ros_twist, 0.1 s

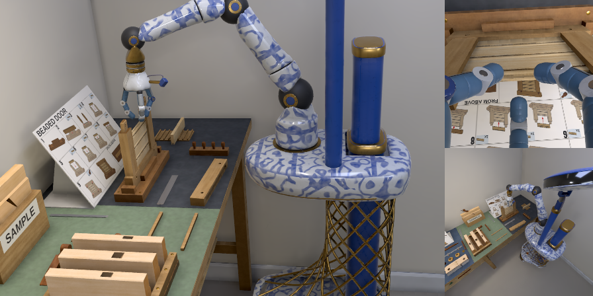R 562 91 233, 4 5 -100, 54 84 6, 33, tips 0 -25 147, 22 12 147, -22 12 147. Base. Camera -49 1715 908, 19 -88 -43, -98 -17 -8

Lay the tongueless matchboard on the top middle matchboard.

twist: {linear: {x: -0.117, y: -0.185, z: 0.080}, angular: {x: -0.05, y: 0.00, z: 0.03}}
gripper: {position: 0.033}
thumb: {thumb_x: 0.000, thumb_y: 0.000, thumb_z: 0.000}
index: {index_x: 0.000, index_y: 0.000, index_z: 0.000}
middle: {middle_x: 0.000, middle_y: 0.000, middle_z: 0.000}
cmd_vel: {linear: {x: 0.000, y: 0.000}, angular: {z: 0.00}}
